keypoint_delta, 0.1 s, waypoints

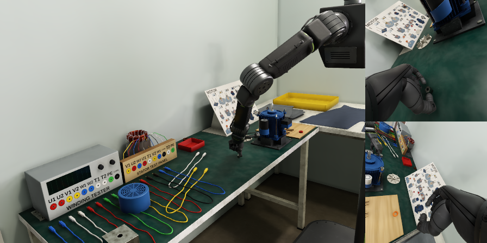R 571 304 1804, 0 100 0, -100 0 5, 10, tips 14 23 90, 15 56 92, 5 36 62, -9 34 56, -18 32 50. L 231 611 1352, 0 100 0, 4 0 -100, 15, tips 14 -20 91, 14 -58 92, 6 -36 62, -8 -34 55, -18 -33 50. Base. Camera 627, -2 29 96, 100 8 0

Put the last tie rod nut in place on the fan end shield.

R500500500504501500496501500t500499500i499500500m500500500r500500500l500500500 L498502501495499505506499496t500499500i500501500m500500500r500500499l500500500 B500500500
